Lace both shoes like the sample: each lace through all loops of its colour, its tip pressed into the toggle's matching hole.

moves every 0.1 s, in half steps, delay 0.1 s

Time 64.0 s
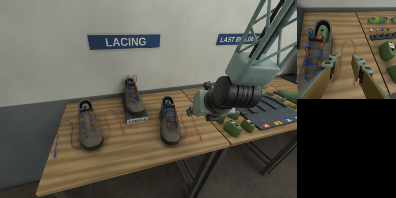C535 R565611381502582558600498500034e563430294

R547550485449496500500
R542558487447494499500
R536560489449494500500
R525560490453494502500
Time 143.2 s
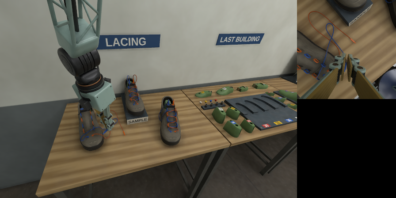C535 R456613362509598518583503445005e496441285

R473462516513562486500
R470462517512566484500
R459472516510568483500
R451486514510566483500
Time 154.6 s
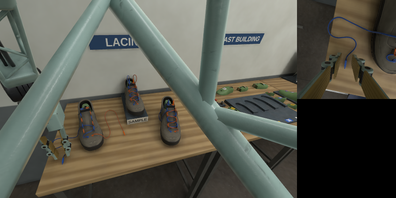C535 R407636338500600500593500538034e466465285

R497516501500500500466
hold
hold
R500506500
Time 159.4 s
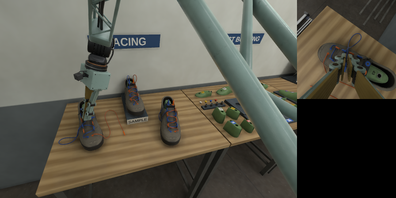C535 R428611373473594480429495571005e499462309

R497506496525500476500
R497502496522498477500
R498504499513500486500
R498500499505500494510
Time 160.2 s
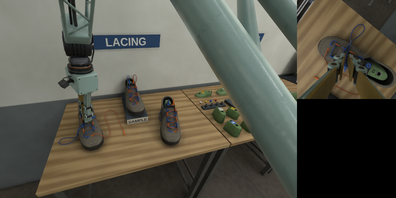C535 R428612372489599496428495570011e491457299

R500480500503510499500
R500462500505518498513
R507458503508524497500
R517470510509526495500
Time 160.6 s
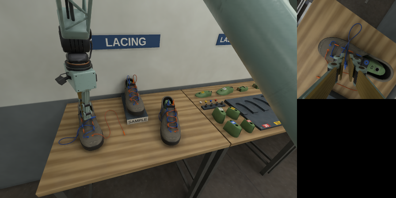C535 R428607372490599500435494576013e492454296

R530484521509526495500
R537496529509526495500
R535510525507522494500
R525520518504516495500
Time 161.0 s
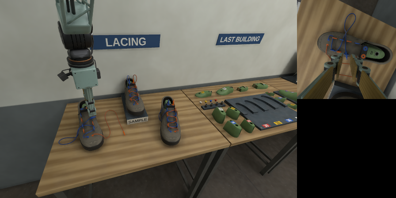C535 R434604377493599507451490587024e494449293

R509530509504508497500
R502536501
R497532496501500498500
R496524498
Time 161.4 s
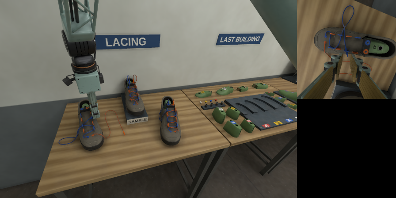C535 R436611378495599509455490589024e494452296

R498514499
hold
hold
hold
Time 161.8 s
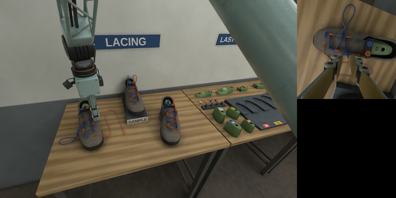C535 R436613378495599509455490589024e492454297

R500500500500500500476
hold
hold
hold
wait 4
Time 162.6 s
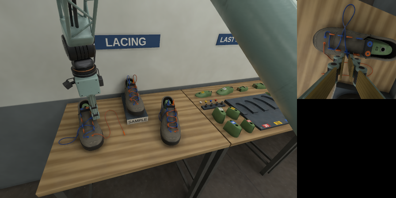C535 R436613378495599509455490589006e492454297

hold
hold
R504500502
R520498509
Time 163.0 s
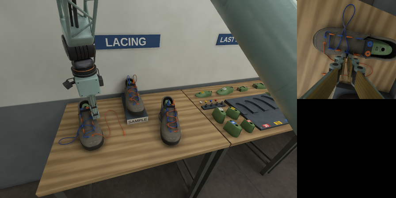C535 R436613378495599509455490589005e492453297

R536496517
R547492522499502502500
R554486521500506500500
R561470516499514497500
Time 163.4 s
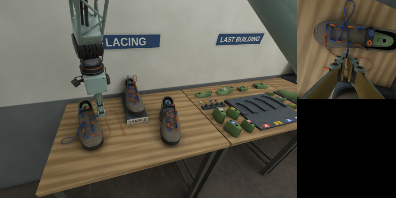C535 R445612382495599509457490590005e498452298

R568452510499522497500
R583428506496532498500
R597408502495542497500
R606394500493548497500
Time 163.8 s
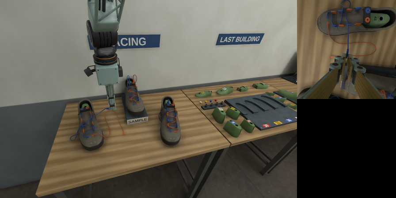C535 R460600384496600509474490596005e506445296

R611392500491550496500
R613392500491550496500
R613392500491552496500
R609394499490550498500
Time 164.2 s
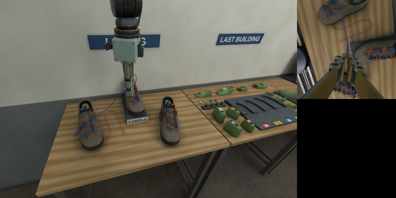C535 R483577384499600506510494599005e522432288

R602400500492546498500
R588414502493540497500
R569436499495534497500
R545474499495530497500
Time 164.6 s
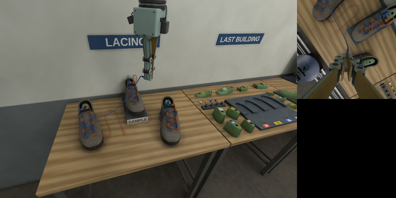C535 R503557384499600502541499591005e536424281

R528510498496530498500
R510554498497530496500
R497588496499534497500
R489620495501542498500
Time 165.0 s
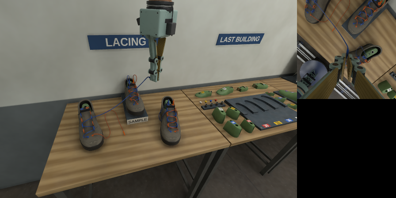C535 R508565383500600499564501577005e537425284

R486640491502550501500
R487650490502554501500
R487652490502556501500
R487652490504556502500
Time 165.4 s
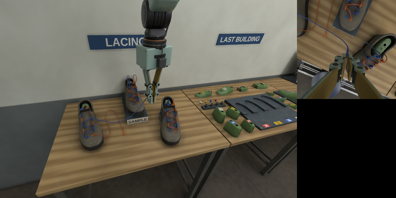C535 R506592382501600498586500552005e533433293

R488650488504554502500
R489632481504546502500
R492610474504536502500
R496582463502524501500
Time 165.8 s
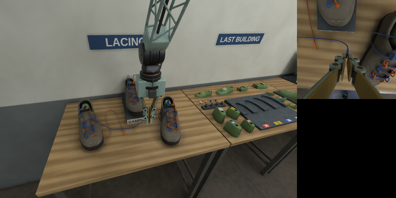C535 R503622379500600499599500517005e527446307

R498560453502516501500
R501544443
R502534439
R503526446
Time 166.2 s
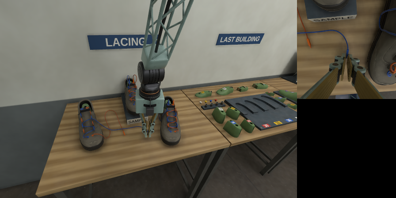C535 R503635368500600501600500507005e524450310

R504518458498502499510
R503510475498502499508
hold
hold
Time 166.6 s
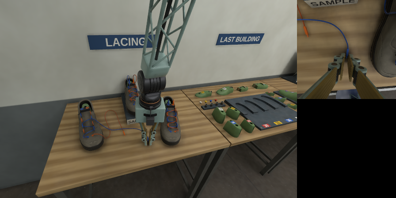C535 R504639360500600501600500506015e523449308

R499498502497498501518
R498490508
R499482517
R500484533
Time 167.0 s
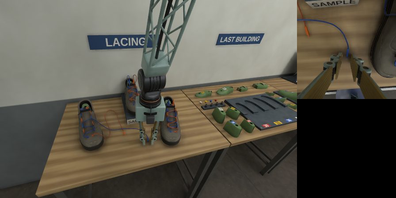C535 R504637362500600500600500507033e523449308

R498490546
R497496547
R497498534
R499500517
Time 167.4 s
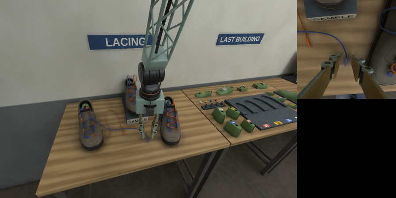C535 R503635370500600499600500507034e524451310

hold
hold
hold
R502510501500500500504
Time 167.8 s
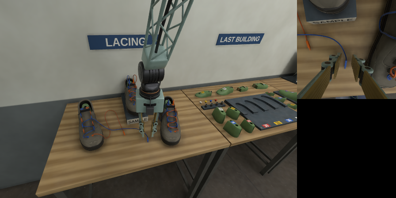C535 R503635371500600500600500507034e524452311

R501520503
R501524503
R499516502501502498462
R500508500
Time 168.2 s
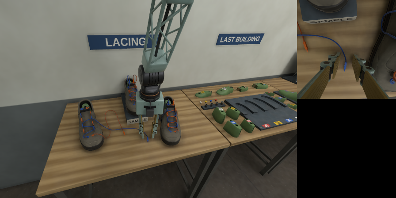C535 R503638372500600500600500507038e524454313

R500508500500500500500
hold
R503504499
hold
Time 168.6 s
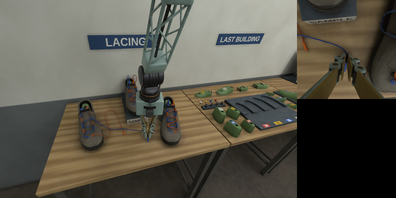C535 R503639372500600500600500507005e524454313

R500498500
R498480499500502500500
R491458500502508501500
R472436502508524502500
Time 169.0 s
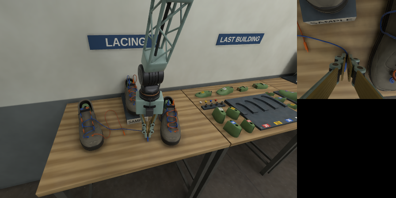C535 R503636372500600500600500505005e524453312

R451428505511542501500
R442432506513548500500
R442442506513548500500
R445450505513546500500
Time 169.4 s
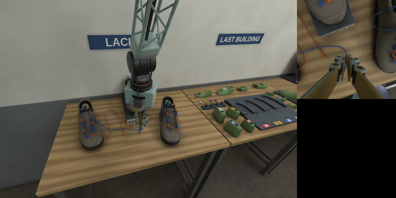C535 R491621373501599510596502472005e519442300

R445452505512546499500
R444456507512544497500
R441458507512544497500
R435458507512544494500
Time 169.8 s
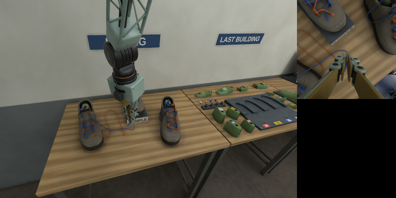C535 R481612374506598517584504445005e513439293

R430458507512544493500
R419458508513548491500
R407456509513554491500
R398456509512558488500
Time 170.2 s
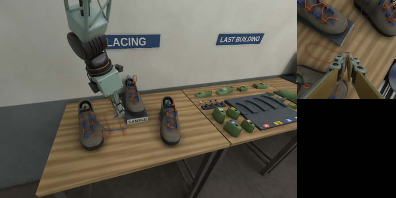C535 R465603375518596521560506420005e502440288

R393456511511558485500
R398468509510552485500
R413488505508542488500
R430512502506530492500
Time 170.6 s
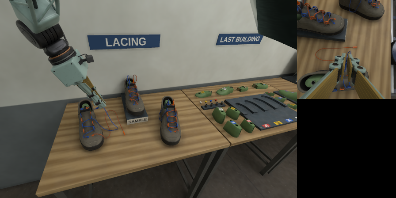C535 R442594377536592515521508403005e479456289

R442530501504520495500
R451538501502514496500
R461536499502512496500
R470526499501508498500
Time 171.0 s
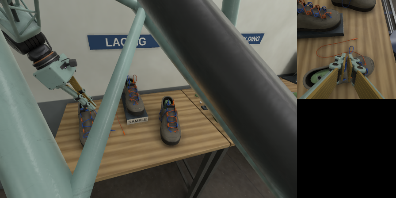C535 R432599377541590512510509401005e471466292

R485514499
hold
hold
hold
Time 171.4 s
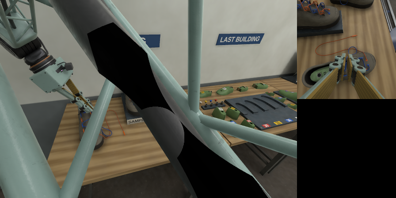C535 R429602377542590512508509401005e467472293

hold
R493508497500502500500
R486516496502502501500
R481518498
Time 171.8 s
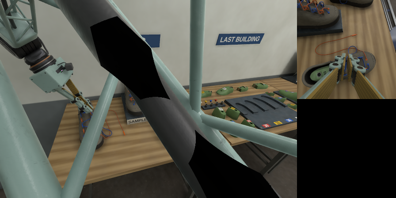C535 R428603376542590511507509401005e467472293

R480514500501500503500
R479512499500500504500
R481512498501500507500
R485510499500500513500
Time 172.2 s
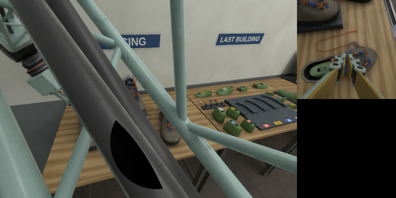C535 R424606376540591512506510401005e465475293

R491508500500500520500
R497508501498500528500
R502506501497500534500
R504504500499500535500
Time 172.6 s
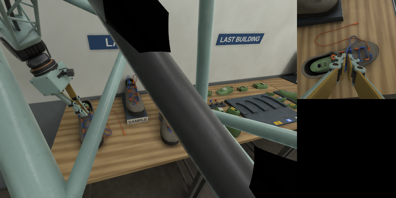C535 R422608376528595512505511401005e468470293

R503502499499500530500
R502502501498500519500
R502500501498500508510
R500500500497500501505
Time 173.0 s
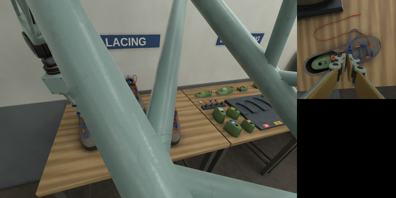C535 R423609376510599511503511401005e479460293

hold
hold
R500498500500498500500
R500480500501486503500
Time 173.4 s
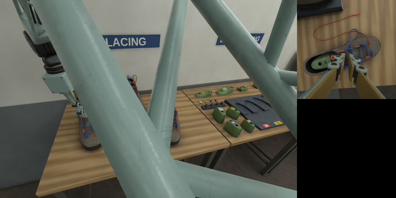C535 R423609376510599510503510401011e479460293

R498462499499472506513
R485462495498464510500
R466482493498462510500
R451498490498462510500
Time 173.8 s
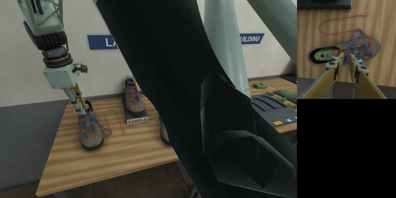C535 R419603375502599511527510404024e483455290

R451504490498466508500
R469518494497480505500
R487532498498492504500
R500536500
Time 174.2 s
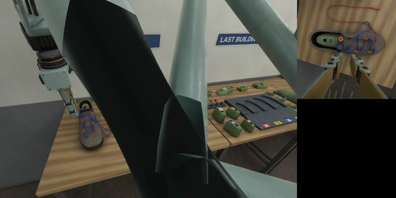C535 R412605374497599510542510410024e481456291

R504528502
R504516502
hold
hold
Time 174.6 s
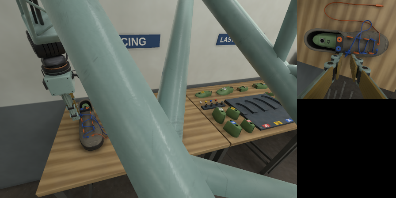C535 R413610374496599510542510410024e480459292

hold
R500500500500500500476
hold
hold
hold
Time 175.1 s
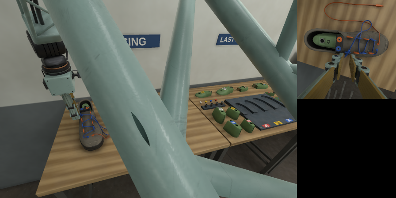C535 R413610374496599510542511410014e480459292

hold
hold
R496500498
R480500491
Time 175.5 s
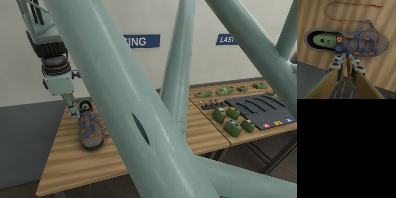C535 R413610374496599510542511410005e480459292

R464498483
R454492476500496500500
R454480471500492500500
R463460462498484499500
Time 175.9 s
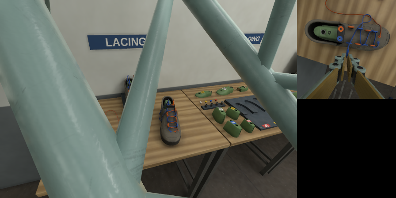C535 R405609370496599509543510410005e477460291

R474438457496476498500
R483408443494464499500
R487386434494454499500
R490372427493448497500
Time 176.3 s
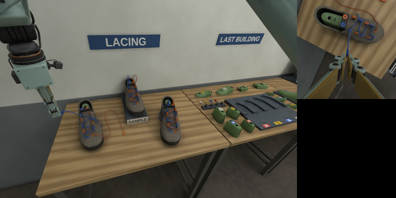C535 R400590358494600507565509425005e478449279

R489370424493446492500
R489370424493444492500
R489372424493446492500
R490384433493452492500
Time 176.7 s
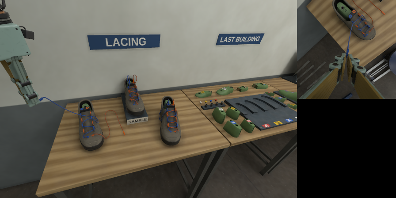C535 R398566344496600504587506452005e483439269

R492404443494458493500
R494436457494464495500
R499470469495470496500
R501518485496474498500
